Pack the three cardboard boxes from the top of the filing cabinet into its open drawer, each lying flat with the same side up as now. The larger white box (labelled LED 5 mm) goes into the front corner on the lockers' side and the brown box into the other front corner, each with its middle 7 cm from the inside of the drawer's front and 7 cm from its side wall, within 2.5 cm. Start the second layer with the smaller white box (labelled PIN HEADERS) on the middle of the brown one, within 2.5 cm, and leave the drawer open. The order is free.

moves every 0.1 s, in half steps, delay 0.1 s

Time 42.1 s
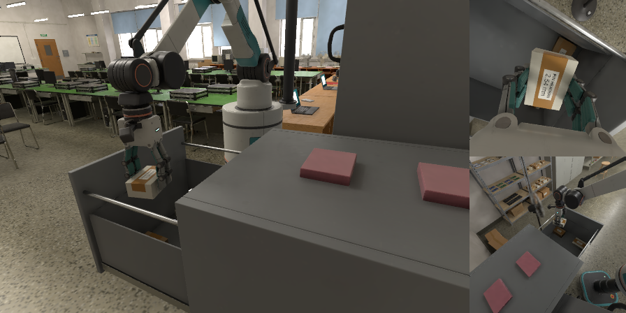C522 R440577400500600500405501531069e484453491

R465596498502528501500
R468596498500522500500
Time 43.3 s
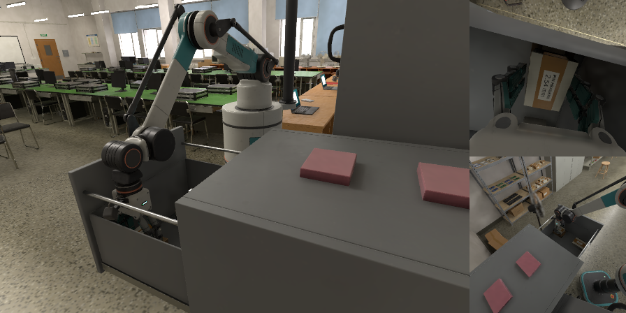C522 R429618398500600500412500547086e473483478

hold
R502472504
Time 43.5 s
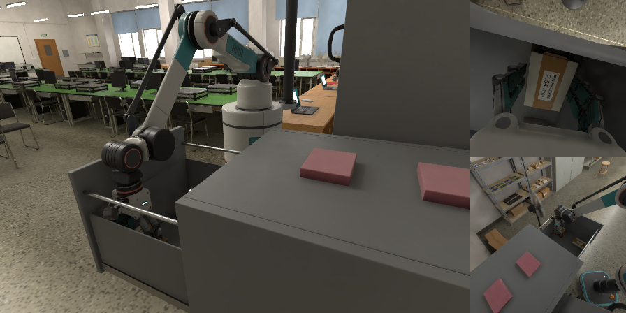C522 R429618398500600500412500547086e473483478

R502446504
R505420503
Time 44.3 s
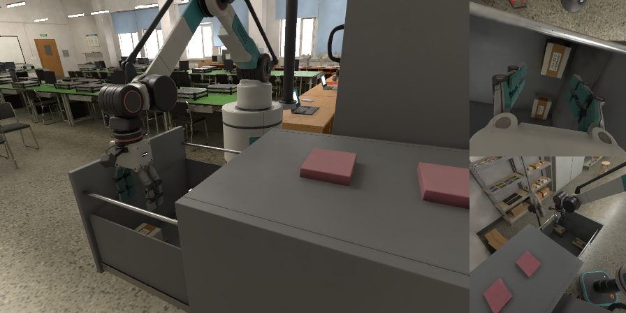C522 R437579398500600500412500547086e482456490

R539394507
R537400506
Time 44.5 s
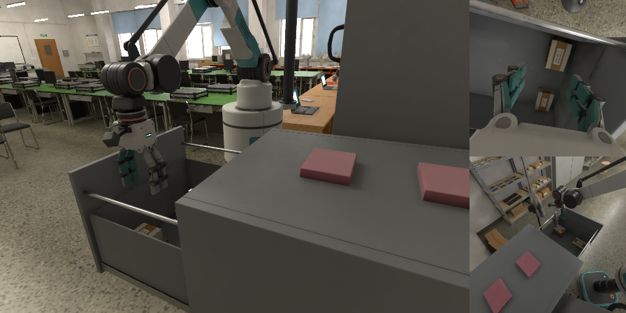C522 R441567399500600500412500547086e486449494

R534408506
R526430505
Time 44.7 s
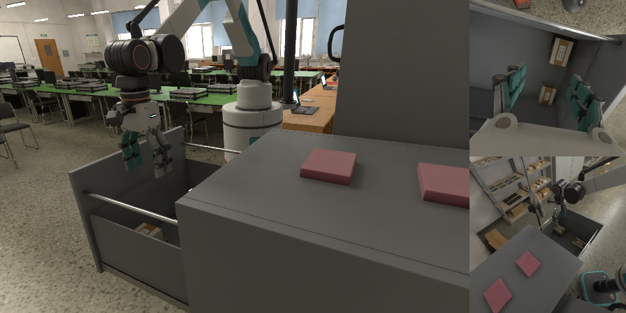C522 R444557399500600500412500547086e489444498

R519452503
R511474502
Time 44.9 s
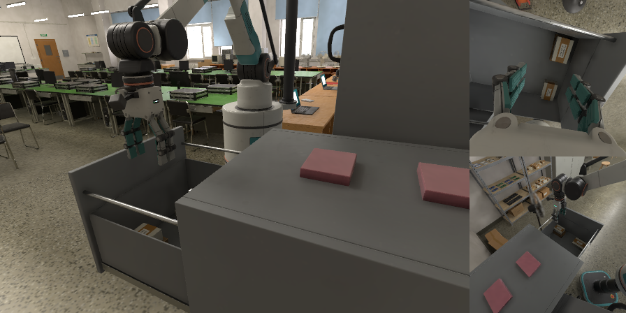C522 R446552399500600500412500547086e491442500

hold
hold
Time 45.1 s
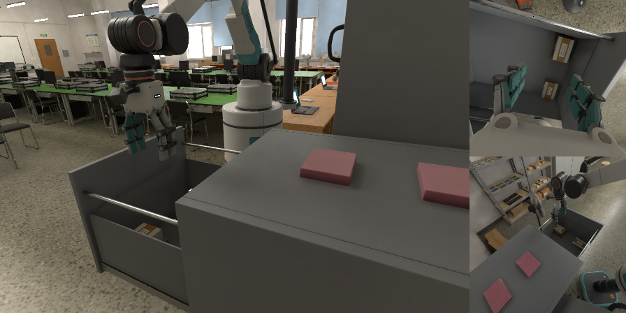C522 R447551399500600500412500547086e491442500

hold
hold
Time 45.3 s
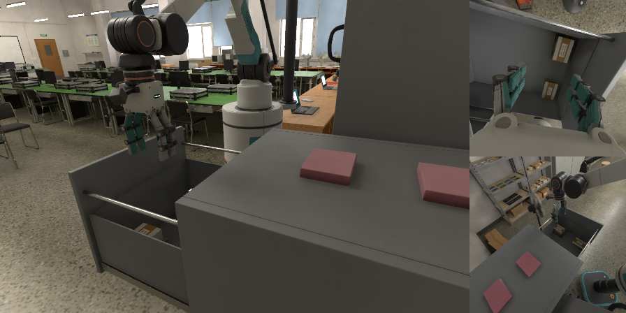C522 R447551399500600500412500547086e491442500

hold
hold
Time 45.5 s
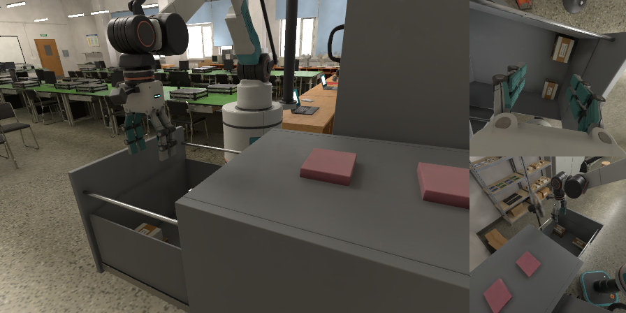C522 R447551399500600500412500547086e491442500

hold
hold
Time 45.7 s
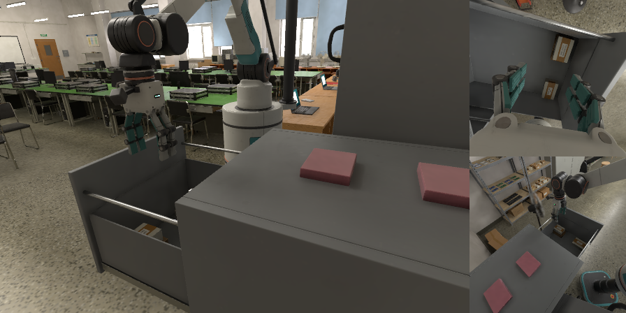C522 R447551399500600500412500547086e491442500

hold
hold
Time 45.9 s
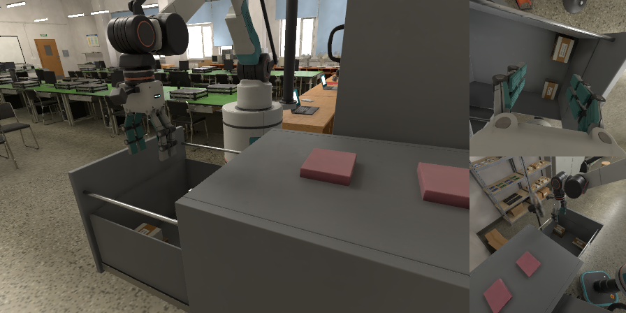C522 R447551399500600500412500547086e491442500

done
